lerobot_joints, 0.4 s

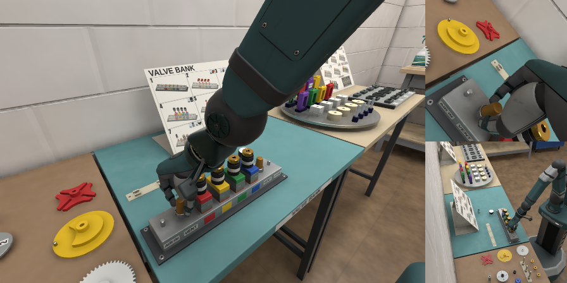R joints 15 8 138 -3 0, 477 -98 63, -1 0 -100, 96 -26 -1, 14, tips 16 26 124, 16 64 125, 7 45 69. Torso joints 582. Base. Camera 297 138 360, 36 -80 -47, -92 -40 -2
{"j1.pos": 15.2, "j2.pos": 8.5, "j3.pos": 137.6, "j4.pos": -2.8, "j5.pos": 0.2, "grip.pos": 14, "thumb_x.pos": 16.2, "thumb_y.pos": 26.0, "thumb_z.pos": 124.5, "index_x.pos": 16.5, "index_y.pos": 64.1, "index_z.pos": 125.2, "middle_x.pos": 6.5, "middle_y.pos": 44.9, "middle_z.pos": 69.4, "t1.pos": 582.0, "forward.pos": 0.0, "left.pos": 0.0, "turn_left.pos": 0.0}

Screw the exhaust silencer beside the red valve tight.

{"j1.pos": 15.2, "j2.pos": 8.5, "j3.pos": 137.6, "j4.pos": -2.7, "j5.pos": 0.2, "grip.pos": 1, "thumb_x.pos": 3.4, "thumb_y.pos": 35.0, "thumb_z.pos": 124.1, "index_x.pos": 28.6, "index_y.pos": 54.8, "index_z.pos": 124.8, "middle_x.pos": 6.5, "middle_y.pos": 44.8, "middle_z.pos": 68.5, "t1.pos": 582.0, "forward.pos": -0.2, "left.pos": 0.0, "turn_left.pos": 0.0}
